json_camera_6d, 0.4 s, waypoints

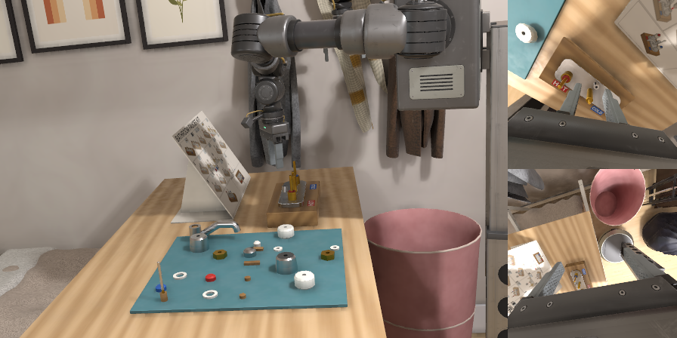R 305 -378 1887, 11 96 26, 98 -7 -16, 110. L 65 -20 1632, 10 96 27, -32 -22 92, 40. Base. Camera 575, -10 -96 -26
{"right": {"position": [0.305, -0.378, 1.887], "rotation": [0.139, -0.274, 0.952, 0.985, -0.065, -0.163], "gripper": 0.110}, "left": {"position": [0.065, -0.020, 1.632], "rotation": [-0.942, 0.179, -0.285, -0.321, -0.224, 0.920], "gripper": 0.040}, "base": [0.000, 0.000, 0.000]}

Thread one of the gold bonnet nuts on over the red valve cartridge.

{"right": {"position": [0.306, -0.378, 1.887], "rotation": [0.139, -0.274, 0.952, 0.985, -0.065, -0.162], "gripper": 0.110}, "left": {"position": [0.008, 0.041, 1.545], "rotation": [-0.483, 0.276, -0.831, -0.870, -0.045, 0.491], "gripper": 0.040}, "base": [0.000, 0.000, 0.000]}
